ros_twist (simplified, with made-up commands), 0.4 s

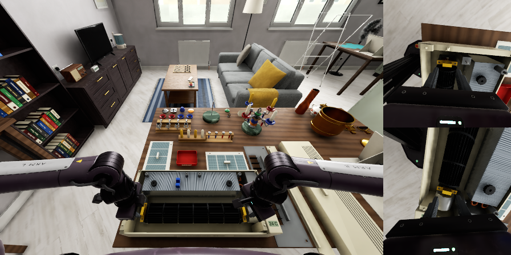R 273 -228 156, 0 -1 -100, 94 34 0, 42. L 273 215 155, 0 0 -100, 100 0 0, 43. Base. Head 0 45. Camera 136 0 755, 70 0 -71, 0 -100 0

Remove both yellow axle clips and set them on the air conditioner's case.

right_twist: {linear: {x: 0.001, y: -0.002, z: 0.000}, angular: {x: 0.02, y: 0.00, z: -0.80}}
right_gripper: {position: 0.042}
left_twist: {linear: {x: -0.001, y: -0.001, z: 0.000}, angular: {x: 0.00, y: 0.00, z: 0.00}}
left_gripper: {position: 0.043}
cmd_vel: {linear: {x: 0.000, y: 0.000}, angular: {z: 0.000}}
head: {pan: 0.00, tilt: 0.00}
